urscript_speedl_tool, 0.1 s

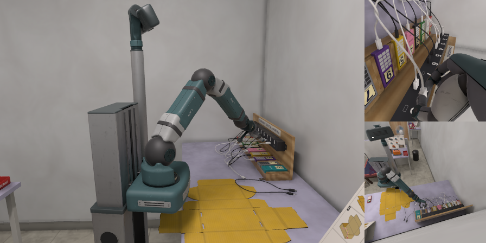R 443 394 1347, 79 62 1, 0 -2 100, 5, tips 18 32 107, 18 60 108, 6 45 63. Base. Camera 580, -1 20 98, 100 3 0

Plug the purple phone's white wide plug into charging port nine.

speedl(in_tool([0.055, 0.004, 0.096, 0.08, 0.08, 0.02]), a=5)
rq_move(255)
set_thumb([0.000, 0.000, 0.000])
set_index([0.000, 0.000, 0.000])
set_middle([0.000, 0.000, 0.000])
set_base([0.000, 0.000, 0.00])
